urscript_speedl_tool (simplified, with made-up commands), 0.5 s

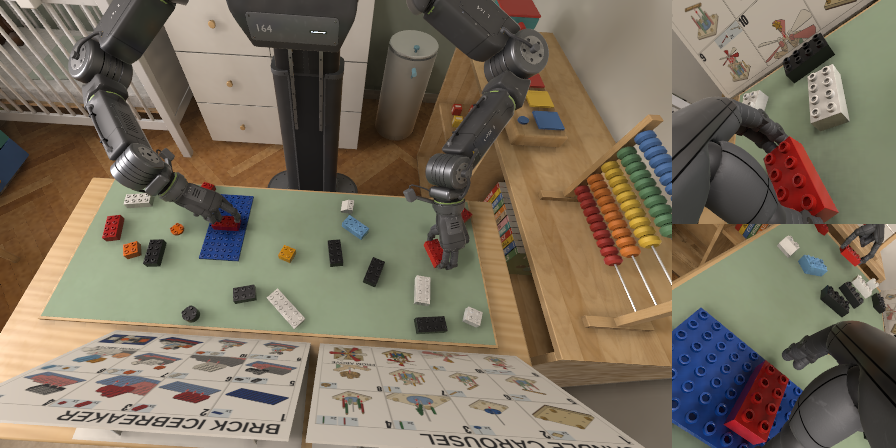R -273 639 401, 0 100 -1, 100 0 -9, 81, tips 12 -11 103, 20 88 105, 5 90 105, -8 33 56, -18 32 50. L 257 647 314, 0 100 0, -27 0 96, 57, tips 13 -5 104, 19 -74 105, 6 -74 105, -8 -35 48, -18 -34 43. Base. Camera 700, 2 86 51, 100 -3 0

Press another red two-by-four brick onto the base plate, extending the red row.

right: speedl(in_tool([-0.050, -0.247, 0.007, 0.01, 0.01, 1.31]), a=5)
right: rq_move(0)
right: set_thumb([0.000, 0.000, 0.000])
right: set_index([0.000, 0.000, 0.000])
right: set_middle([0.000, 0.000, 0.000])
right: set_ring([0.000, 0.000, 0.000])
right: set_little([0.000, 0.000, 0.000])
left: speedl(in_tool([0.266, 0.082, -0.010, 0.00, -0.01, 1.05]), a=5)
left: rq_move(120)
left: set_thumb([0.000, 0.000, 0.000])
left: set_index([0.000, 0.000, 0.000])
left: set_middle([0.000, 0.000, 0.000])
left: set_ring([-0.001, -0.002, -0.002])
left: set_little([-0.001, -0.002, 0.000])
set_base([0.000, 0.000, 0.000])
